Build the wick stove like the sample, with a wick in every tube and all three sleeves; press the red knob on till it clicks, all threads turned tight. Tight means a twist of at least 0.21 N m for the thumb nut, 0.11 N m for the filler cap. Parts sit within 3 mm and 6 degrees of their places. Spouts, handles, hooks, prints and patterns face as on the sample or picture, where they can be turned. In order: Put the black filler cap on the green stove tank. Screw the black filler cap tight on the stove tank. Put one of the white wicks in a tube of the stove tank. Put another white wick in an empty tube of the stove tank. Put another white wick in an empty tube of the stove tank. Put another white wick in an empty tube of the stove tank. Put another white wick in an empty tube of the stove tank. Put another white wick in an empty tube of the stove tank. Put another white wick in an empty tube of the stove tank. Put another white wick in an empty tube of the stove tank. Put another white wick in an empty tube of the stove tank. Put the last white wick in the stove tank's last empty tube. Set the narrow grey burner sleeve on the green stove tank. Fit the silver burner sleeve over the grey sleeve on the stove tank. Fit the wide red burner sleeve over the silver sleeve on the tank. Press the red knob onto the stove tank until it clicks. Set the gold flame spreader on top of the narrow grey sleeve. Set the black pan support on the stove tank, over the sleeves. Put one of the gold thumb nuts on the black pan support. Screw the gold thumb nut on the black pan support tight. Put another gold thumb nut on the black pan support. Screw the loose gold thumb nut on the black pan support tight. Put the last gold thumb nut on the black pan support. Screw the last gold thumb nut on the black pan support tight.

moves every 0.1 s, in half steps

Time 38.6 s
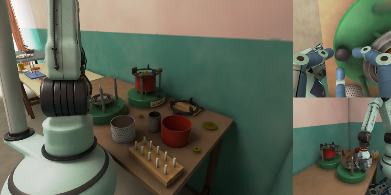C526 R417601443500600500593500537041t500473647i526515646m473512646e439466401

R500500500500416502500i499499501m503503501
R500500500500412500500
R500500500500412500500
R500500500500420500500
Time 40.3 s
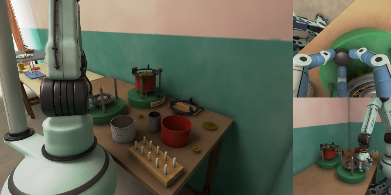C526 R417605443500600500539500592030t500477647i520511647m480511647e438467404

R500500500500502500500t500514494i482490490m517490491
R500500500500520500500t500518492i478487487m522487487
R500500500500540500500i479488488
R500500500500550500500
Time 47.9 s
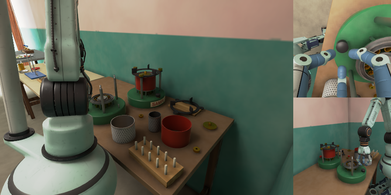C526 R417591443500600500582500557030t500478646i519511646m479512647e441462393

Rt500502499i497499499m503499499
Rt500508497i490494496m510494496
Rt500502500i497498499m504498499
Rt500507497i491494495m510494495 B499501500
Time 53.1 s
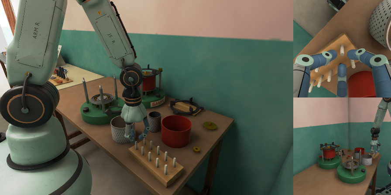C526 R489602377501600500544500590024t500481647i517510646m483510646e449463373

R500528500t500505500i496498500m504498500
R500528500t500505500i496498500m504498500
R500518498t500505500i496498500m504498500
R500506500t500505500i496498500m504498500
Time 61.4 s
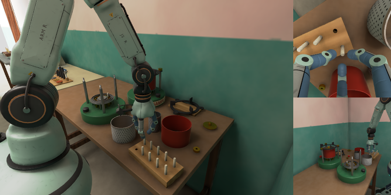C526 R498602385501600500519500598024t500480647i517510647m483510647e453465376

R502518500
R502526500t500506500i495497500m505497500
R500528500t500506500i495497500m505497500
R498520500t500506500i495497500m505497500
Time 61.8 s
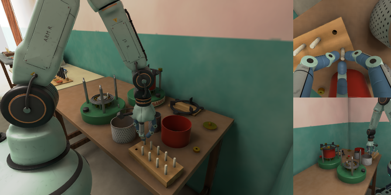C526 R498607384500600500519500598011t500487647i511507647m488507647e457468377

Rt500506499i495497499m506497499
Rt500502499i498499499m502499499
Rt500507496i491495494m509495494
Rt500512493i484491490m516491489
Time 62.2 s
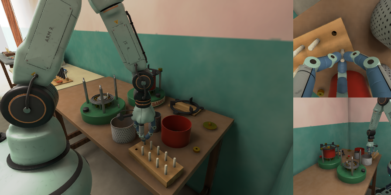C526 R498608385501600500519500598006t500490647i510506647m490506648e458468378

Rt500515491i481489486m520488486
Ri481489487m519489487
R500496500500498500500
R500476500
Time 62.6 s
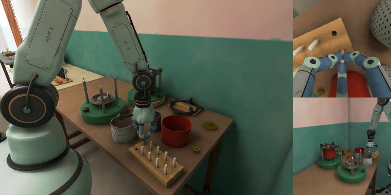C526 R498608385500600500519500598003t500491646i508505646m491505646e458468378

R500450500500498500500
R500424502500494500500
R496410506500490500500
R484416524500490500500
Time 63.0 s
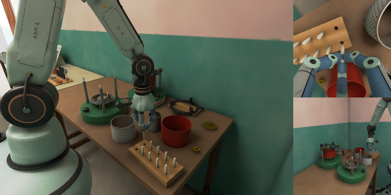C526 R497593385501600500514500599003t500491646i508505646m491505646e444462373

R469430549500488500500
R455454569500488502500
R449474579500488502500
R445486587500488502500
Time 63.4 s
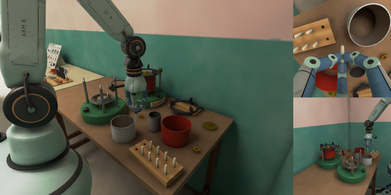C526 R489582398501600500506500600003t500491646i508505646m491505646e432459370

R443490587502490502500
R443492589502490500500
R443492587502490500500
R443492587502490502500
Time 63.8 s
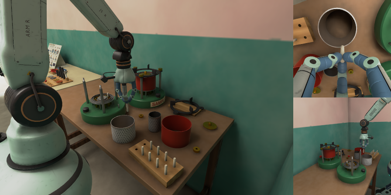C526 R478580415501600500499500600003t500491646i508505646m491505646e431459370

R443494587502488502500
R443494589502488502500
R443492587500490502500
R443492587502490502500
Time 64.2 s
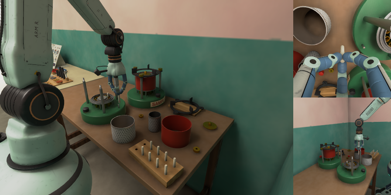C526 R464577436501600500490501599003t500491646i508505646m491505646e432460376

R441492589502490502500
R443494589502490502500
R445496587502490502500
R449504579502488502500
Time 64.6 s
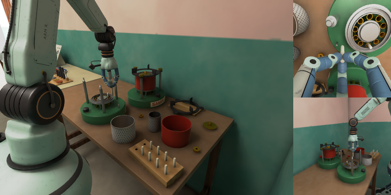C526 R452576455501600500482500598003t500491646i508505646m491505646e433463386

R457514565500490502500
R473528542500492500500
R486538520502494500500
R496526504
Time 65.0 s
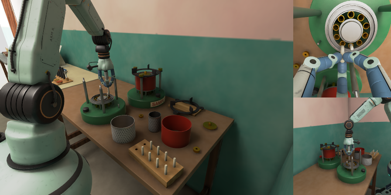C526 R445581465501600500476500597003t500491646i508505646m491505646e433467395

hold
hold
R500500500
R500502500
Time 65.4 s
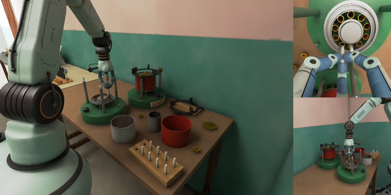C526 R445582465500600501476499597003t500491646i508505646m491505646e433468395

R500506500
R502512500
R502518500
R500520500
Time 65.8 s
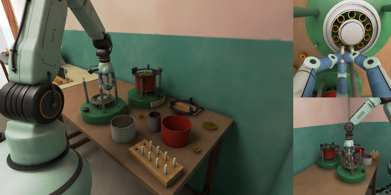C526 R446585465500600501476499597003t500491646i508505646m491505646e433468397

R500524500
R500530500
R500534500
R500536500
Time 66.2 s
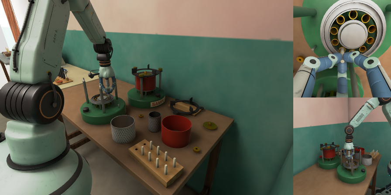C526 R446591465500600501476499597003t500491646i508505646m491505646e434470400

R500536500
R498532500
R498520500
hold
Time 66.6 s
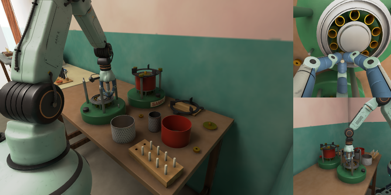C526 R445595465500600501476499597003t500491646i508505646m491505646e435472403

hold
R500504500500498500500t500507497i490495495m510494495
Rt500499500i499500500m501500500
R500502500t500498500i502501500m498501500
R500498500t500496500i503502500m497502500
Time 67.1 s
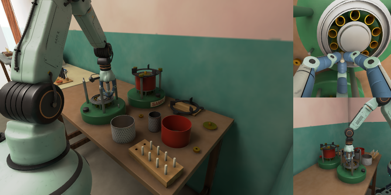C526 R445595465500600501475499597006t500489646i510506647m490506647e435472403

R500476500498504500500t500491500i508504500m492504500
R502454496500506500500t500491500i508504500m492505500
R514450484500508500500t500494500i505503500m495503500
R527462466500512500500
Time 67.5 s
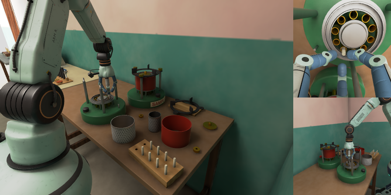C526 R447588463500600501479499598023t500480646i517510646m483510647e434469398

R545482443500514500500
R559502425500514500500
R567508417498514500500
R567510417498514500500
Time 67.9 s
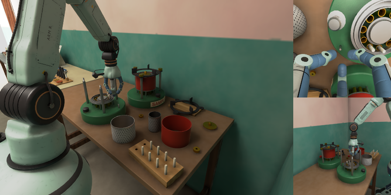C526 R458586448500600501490499599024t500480646i517510646m483510647e436465388

R565510417498514500500
R563510415498516498500
R561510411500516498500
R554510409500514498500
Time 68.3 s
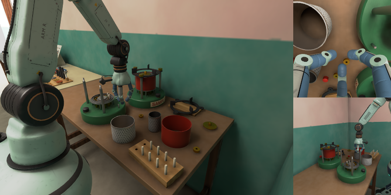C526 R472589430500600501501499600024t500480646i517510646m483510647e437462381

R550510409498514498500
R548510405498516500500
R544510405498516500500
R542510401498514498500
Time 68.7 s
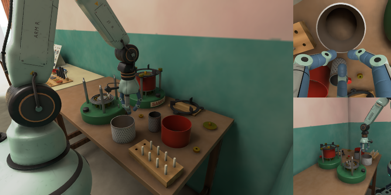C526 R483591409500600501512499599024t500480646i517510646m483510647e438461376

R538510401498514498500
R534512399498516500500
R532512399498516500500
R532512401498514498500
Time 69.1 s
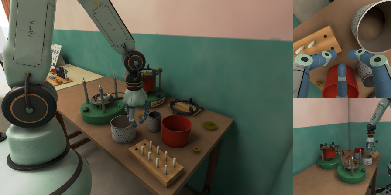C526 R490593388500600501524499597024t500480646i517510646m483510647e440461372

R530518405498514498500
R527526418498514500500
R517538446496512500500
R508542476498508500500
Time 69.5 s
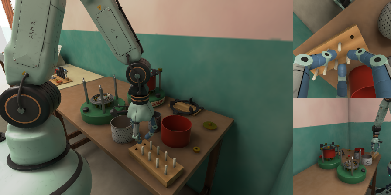C526 R496599370500600501533499594024t500480646i517510646m483510647e449463370

R502530494498504500500
hold
hold
hold
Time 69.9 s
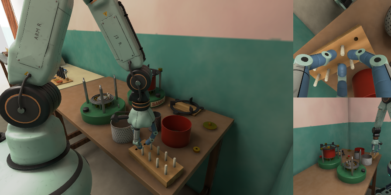C526 R496602370500600500535500594024t500480646i517510646m483510647e453464371

hold
hold
R502500502
hold
hold
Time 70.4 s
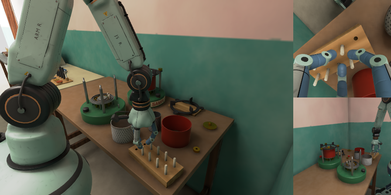C526 R496602370500600500535500594024t500480646i517510646m483510647e453464371

hold
R500508500t500504500i496497500m504497500
R500518500
R500526500t500504500m504497500
R500528500t500504500i496498500m505498500
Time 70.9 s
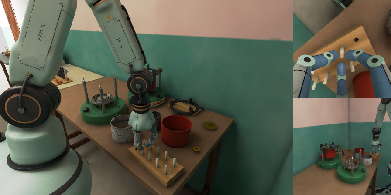C526 R496606370500600500535500594016t500484646i514508647m486507647e456466372

R500518500t500504500i496498500m505498500
Rt500504500i496498500m505498500
Rt500504500i496497500m505497500
Rt500504500i495497500m505497500
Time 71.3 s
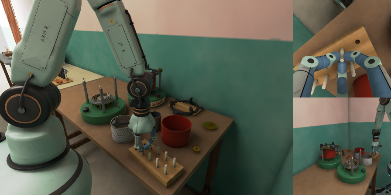C526 R496608370500600500535500594007t500488647i510506647m491506647e459467372

Rt500502499i496498498m504497498
Rt500508495i489494492m511493492
Rt500513492i483490487m518490487
R500496500t500515491i482490487m519490486
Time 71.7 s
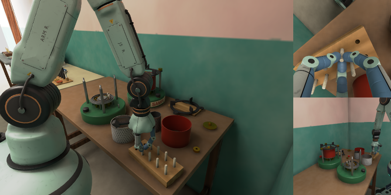C526 R496608370500600500535500594004t500489646i508505646m492504646e459467372

R500474500t500514492m518490487
R498448502
R494424506
R490414516
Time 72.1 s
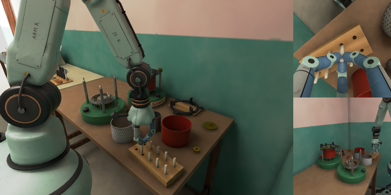C526 R496598370500600500535500594003t500489646i508505646m493504646e448462370

R475426544
R459448571
R449466587
R448478591
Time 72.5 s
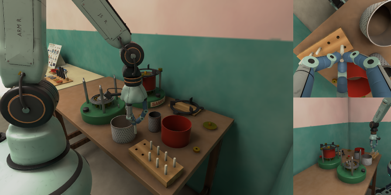C526 R488585384501600499535500594003t500489646i508505646m493504646e431458368

R446482595
R446482595
R446482595
R446482595
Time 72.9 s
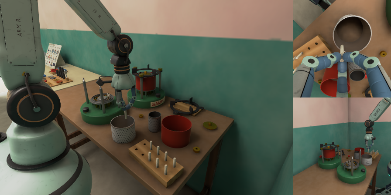C526 R477581404501600499535501594003t500489646i508505646m493504646e427458366

R446482597
R446482595
R444482595
R444482595
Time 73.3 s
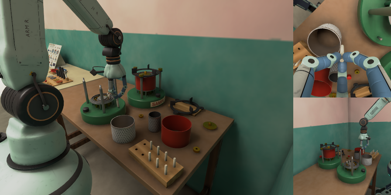C526 R465576424501600499535501594003t500489646i508505646m493504646e428458368

R444484597
R446484597i483490489m517489488
R446484597
R446488595
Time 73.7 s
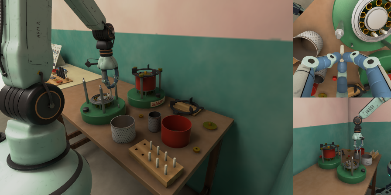C526 R453572445501600499535501594003t500489646i508505646m493504646e431460377

R453512581
R463538563
R479550536
R492550514
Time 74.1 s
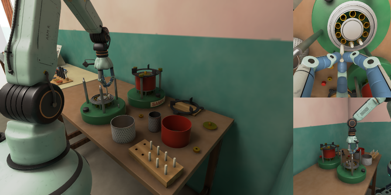C526 R445578458500600499535501594003t500489646i508505646m493504646e432465389

R498530502502500500500
R500512500
hold
hold
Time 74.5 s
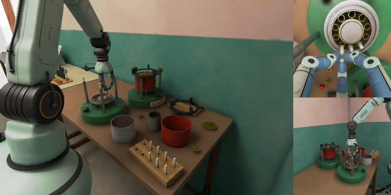C526 R445582459500600500535500594003t500489646i508505646m493504646e432466391

R500504500
R502510500
R502516500
R500520500
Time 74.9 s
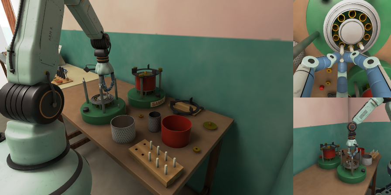C526 R445584459500600500535500594003t500489646i508505646m493504646e433466393

R500526500
R500530500
R500532500
R500536502
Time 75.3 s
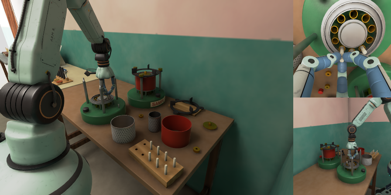C526 R445590459500600500535500594003t500490646i508505646m493504646e433468396

R498536500
R498532500
R500520500
hold
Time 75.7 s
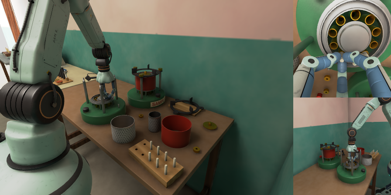C526 R445596459500600500535500594003t500489646i508505646m493504646e434470400

R500504500
hold
Rt500510495i488492492m513491491
Rt500503499i496497498m504497498
R500502500t500499500i501501500m499501500
Rt500497500i503502500m497502500
R500496500t500495500i504503500m496502500
R500472500t500491500i508505500m490506500
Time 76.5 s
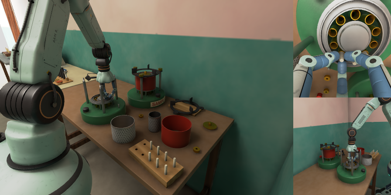C526 R445595459500600500535500594012t500485646i512507646m489506646e434470399

R500442500500502500500t500494500i506504500
R500414498m495503500
R504400494500502500500
R518410478500502500500
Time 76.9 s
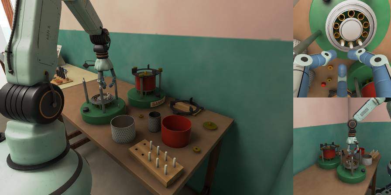C526 R445578458500600501536499593024t500480646i517510646m483510646e432464389

R533430455500502500500i500500501
R549468435500504500500
R559500419
R565520413498502500500
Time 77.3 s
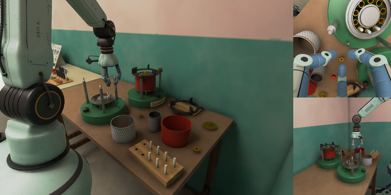C526 R457570443500600501538499592024t500480646i517510647m483510646e431460376

R565530411498502500500
R565534413
R563532415498502498500
R565532413498502498500
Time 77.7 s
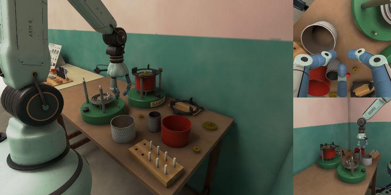C526 R469576426500600501539499592024t500480646i517510647m483510646e430459371

R565534413
R563534413498502498500
R563534413
R565534415498502498500
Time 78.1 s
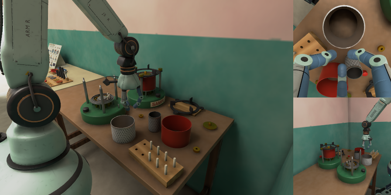C526 R482584407500600501540499591024t500480646i517510647m483510646e433459371

R567534413
R565534413498502500500
R563534415498504500500
R561540417
